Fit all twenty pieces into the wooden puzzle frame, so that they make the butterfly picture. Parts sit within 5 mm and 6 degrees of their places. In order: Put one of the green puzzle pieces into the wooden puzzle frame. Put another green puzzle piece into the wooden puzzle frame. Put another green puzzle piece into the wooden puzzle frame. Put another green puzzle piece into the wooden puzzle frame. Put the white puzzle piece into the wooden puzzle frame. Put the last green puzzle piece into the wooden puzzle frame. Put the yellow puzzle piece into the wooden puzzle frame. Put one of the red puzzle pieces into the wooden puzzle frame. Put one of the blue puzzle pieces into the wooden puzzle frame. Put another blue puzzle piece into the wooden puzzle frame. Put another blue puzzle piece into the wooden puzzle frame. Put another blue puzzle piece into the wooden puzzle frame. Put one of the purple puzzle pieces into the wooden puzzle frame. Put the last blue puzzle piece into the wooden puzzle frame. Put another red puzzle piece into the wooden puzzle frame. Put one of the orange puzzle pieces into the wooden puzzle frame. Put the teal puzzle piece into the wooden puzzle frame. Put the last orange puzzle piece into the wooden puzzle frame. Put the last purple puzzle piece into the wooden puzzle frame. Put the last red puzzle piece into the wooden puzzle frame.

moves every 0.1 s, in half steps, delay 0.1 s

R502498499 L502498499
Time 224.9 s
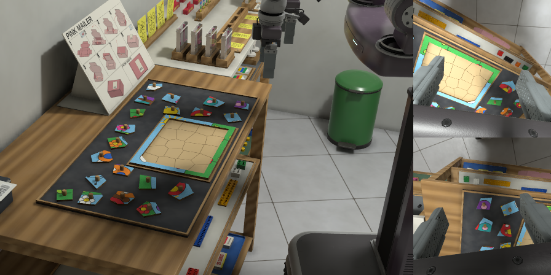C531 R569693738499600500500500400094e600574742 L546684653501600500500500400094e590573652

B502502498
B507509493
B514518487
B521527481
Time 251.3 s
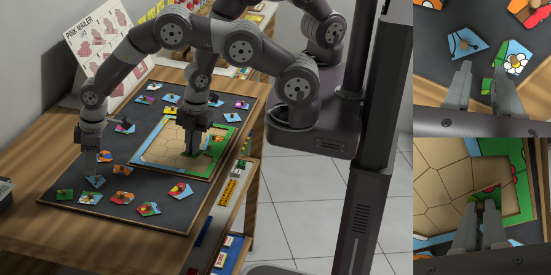C531 R499748645497600494595501467010e531630663 L426745612492600500502501400029e483642608

R517518472498472499500 L429498455499516504500
R508528492 L447498467499512504500
R502520501 L470498483
L493496496
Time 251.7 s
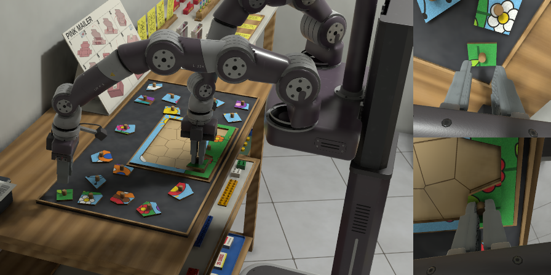C531 R501753641499600493598500479010e531634660 L414746605491600501493501400029e480653603

R502500501
hold
R502498501
hold
L501498502
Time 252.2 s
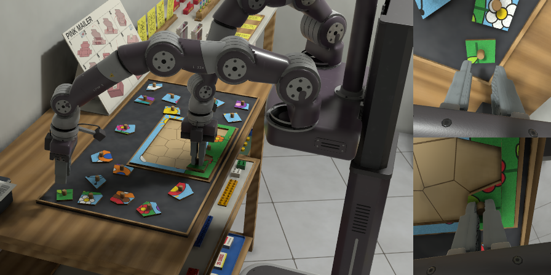C531 R501753641499600493598500479010e531634660 L414745605490599501493500400029e480653603

L501496504
hold
hold
hold
R502500499 L503510503
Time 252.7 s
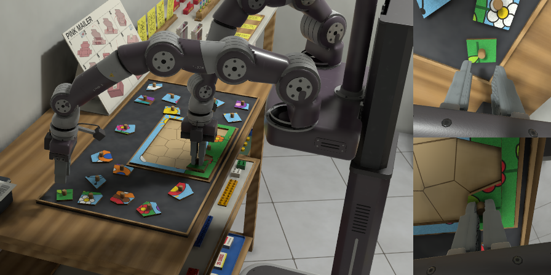C531 R501753641499600493598500479010e531634660 L413745605490599501493500400029e480653604

R502502499 L503524503
R502506499 L503532503
R502508499 L501530502
R504506499 L499530502
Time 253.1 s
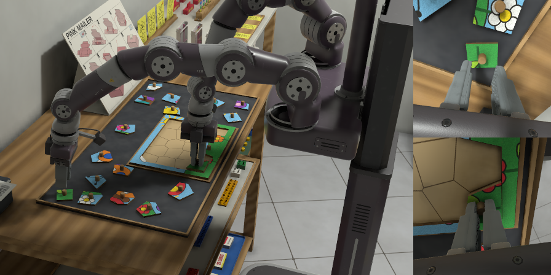C531 R501754641499600493598500479010e530635660 L413751605490599501493500400029e479658604

R504504499 L499528502
R504502499 L501522502
R503500497 L502514501
L502508501
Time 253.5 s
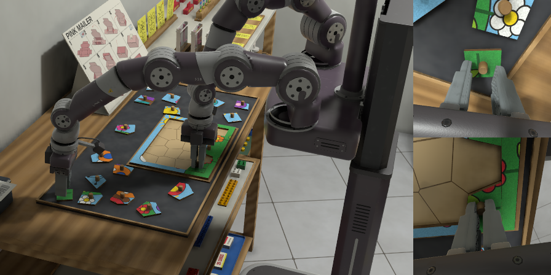C531 R501755640499600493598500479010e530636659 L413757606490599501493500400029e479664604

hold
hold
R502498501500500500510 L502498499501500502472
hold
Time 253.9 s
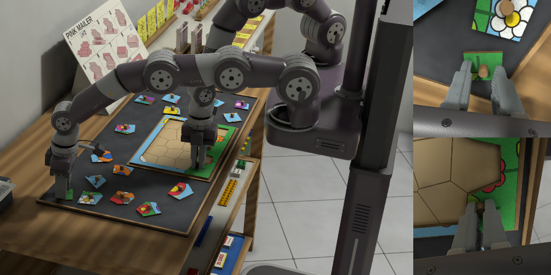C531 R501755640499600493598500479010e530636659 L413758606490599501493500400026e479665604

hold
hold
L502494501
R502490501 L502484501
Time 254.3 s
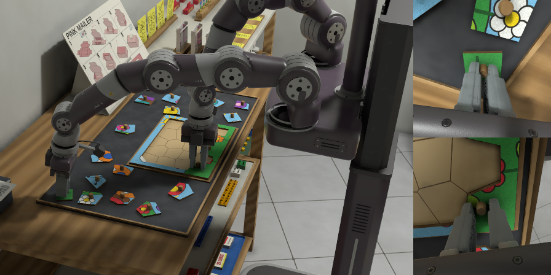C531 R501755640499600493598500479020e530636659 L413758605489599501493501400011e479664604

R502480501 L502472501
R502470501 L504460501
R504466501 L504456501
R502478499 L504472501
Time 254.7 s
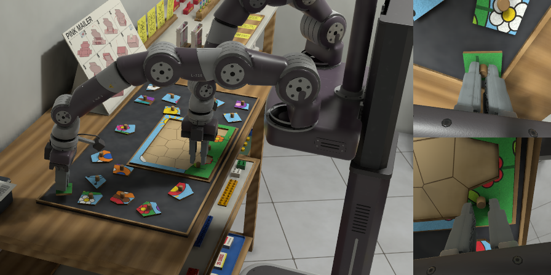C531 R501750640499600493598500479020e532632660 L413751605489599501493501400011e479658604

R502492499
R502498501 L502498501
hold
R502498501
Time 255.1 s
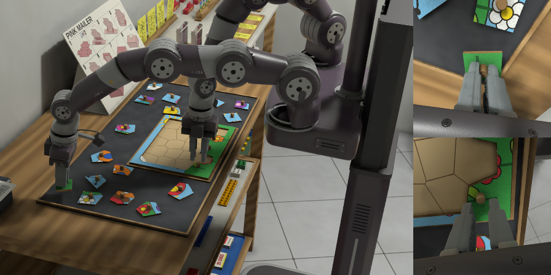C531 R501749640499600493598500479020e532631660 L413750606489599501493501400011e479657604

hold
R503500503
hold
R503500503
L504496501
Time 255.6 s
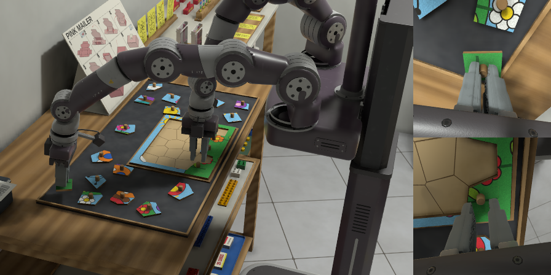C531 R501749640499600493598500479020e532631661 L413750606489599501493501400011e479657604

hold
hold
R493496529498506501508 L525496522499504498500
R483494559498514501500 L552496546500508500500
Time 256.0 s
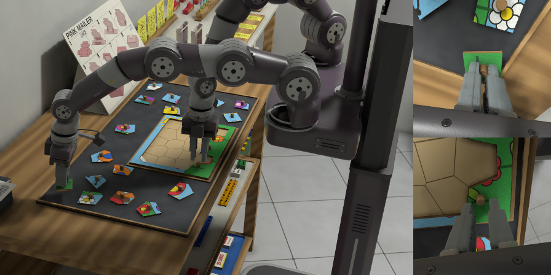C531 R501749642499600493597500477020e532631662 L415750607490599501492501400011e480654605

R477492581498520501500 L572492563498508501500
R473490590499522502500 L582490573499510498500
R472490599499524502500 L588492577501510498500
R471490597499524502500 L587494575502510499500
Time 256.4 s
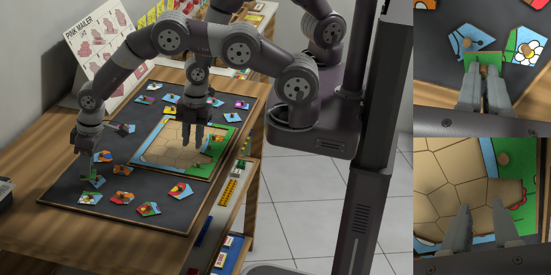C531 R495748662497600491593500462028e529628675 L432748621489599502485500401011e485640613

R470492600499524502500 L590494577500510500500
R470492600499524502500 L590494577499512498500
R470492600499524502500 L588496577501512498500
R470492600499524502500 L588498577501510498500
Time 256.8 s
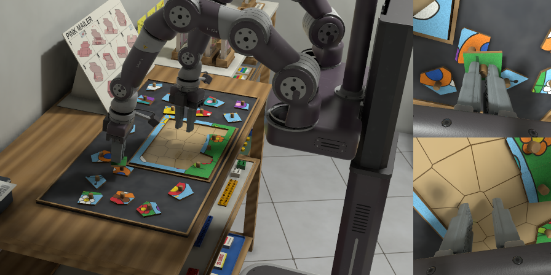C531 R489746683494599490584500446028e527628690 L451747637489599502477500403011e493631624

R469492598499524502500 L588498577499510498500
R469494598499524502500 L588498579500512500500
R470494600499524502500 L590498579502512499500
R470494600499524502500 L590500577501510498500
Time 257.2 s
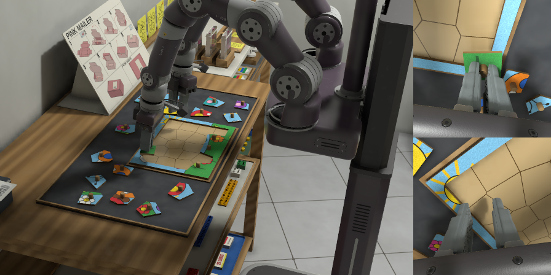C531 R482745705491599489573499432028e526630704 L471747653489599503469499405011e502627636

R469496598499524502500 L587502575501510498500
R467496598501524504500 L588502577502512499500
R467496598501524504500 L590502579500512500500e550498561
R469496598499524504500 L590502577499510498500
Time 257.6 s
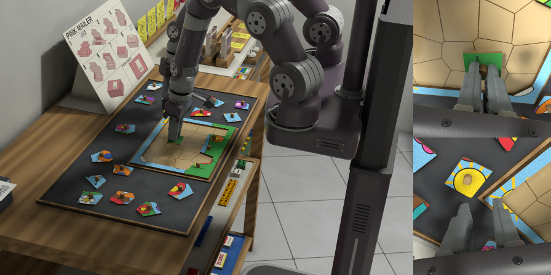C531 R476744727487599490560500420028e526634717 L490748669489599504461499408011e514625648

R470498600499524502500 L590504577501510498500
R469500598501524502500 L590506577502510499500
R467498598501524504500 L587504573502510499500
R469498596501524504500 L581504567501510498500
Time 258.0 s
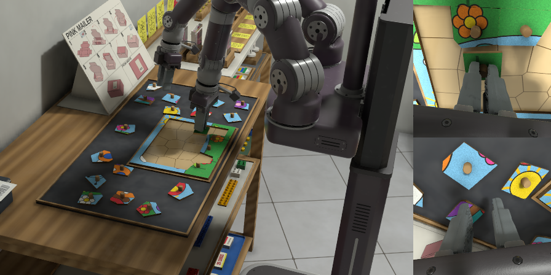C531 R470744749484598491545499411028e525642728 L509749685490599504455499411011e527627659

R469498592501522504500 L567504554501508498500
R470498585501522504500 L551506540502506499500
R476498569501518504500 L527518522
R481498553501512502500 L508528508
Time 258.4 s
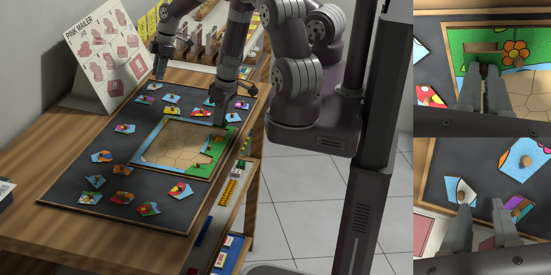C531 R465745768481598493530499405028e525654737 L520751694490599505451500413011e535630664

R489498526502506501500 L502520499
R495498505
hold
L501498498
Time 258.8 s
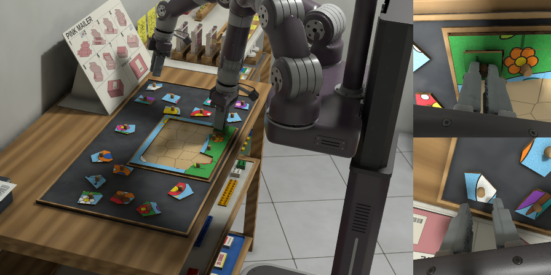C531 R463745771480598494528500404028e525658738 L520754694491599505451500413011e535632665

hold
hold
R501498496 L499500496
L498500494
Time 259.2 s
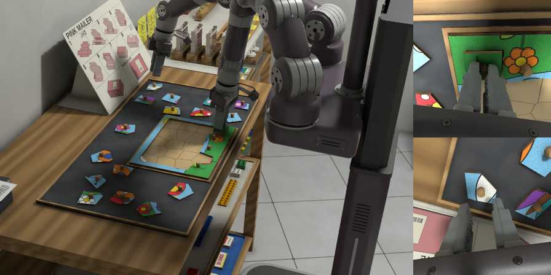C531 R463745771480598495528500404028e525658738 L519754694491599505451500413011e534632665

R501496496
R501496496 L499498498
hold
hold
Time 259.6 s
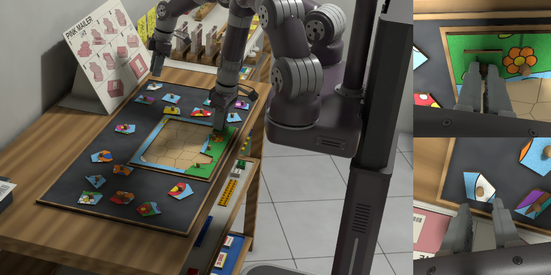C531 R463745771480598495528500404028e525657738 L519754693491599505451500413011e534632665

R502510499 L501500498
R502522501
R502526499 L501504498
R499526498 L501506498
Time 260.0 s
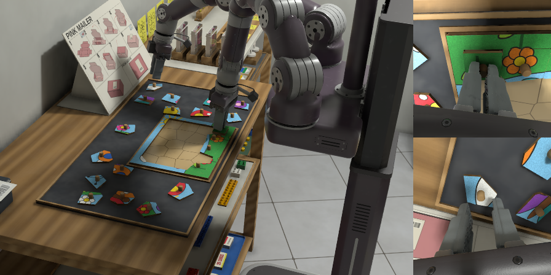C531 R463749771480598495528500404028e525661738 L519755693491599505451500413011e534633665

R497528497 L503506497
R495526495 L504504499
R496518495
R499512496
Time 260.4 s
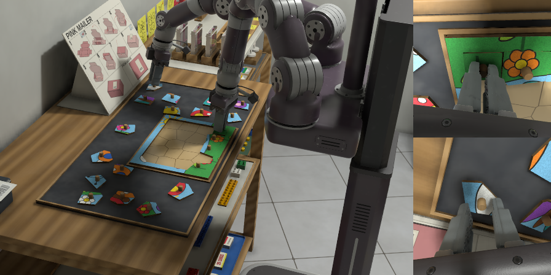C531 R462755771480598494528500404028e524668738 L519756693491599505450500413011e534634666

R499506498 L503500497
hold
hold
hold
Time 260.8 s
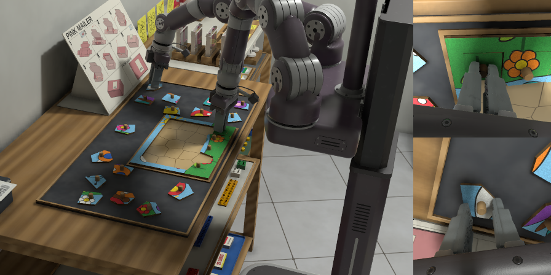C531 R461756771480598494528500404028e524670738 L519756693491599505450500413011e534634666

R501498498500502500472
hold
hold
hold
